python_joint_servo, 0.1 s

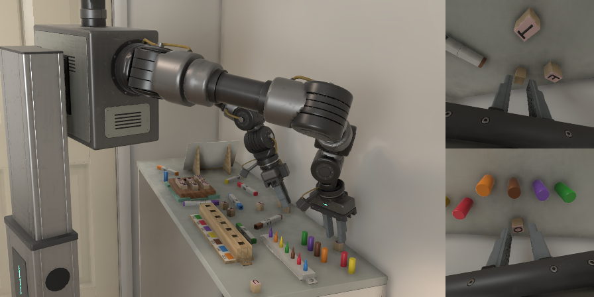R joints 76 68 -102 104 -52 -19 120, 483 -467 44, 28 0 -96, -1 100 0, 29. L joints 78 -21 -115 49 -43 -4 108, 567 -203 33, 25 -36 -90, 82 57 0, 25. Torso joints 826. Base. Camera -524 -1244 597, 60 75 -26, 78 -62 3
right.servo_j([1.332, 1.185, -1.789, 1.812, -0.914, -0.337, 2.095])
right.gripper.move(0.029)
left.servo_j([1.359, -0.371, -1.999, 0.850, -0.746, -0.070, 1.889])
left.gripper.move(0.025)
torso.move(0.826)
base.move(0.000, 0.000, 0.000)

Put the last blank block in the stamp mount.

left.servo_j([1.338, -0.379, -2.010, 0.822, -0.732, -0.062, 1.867])
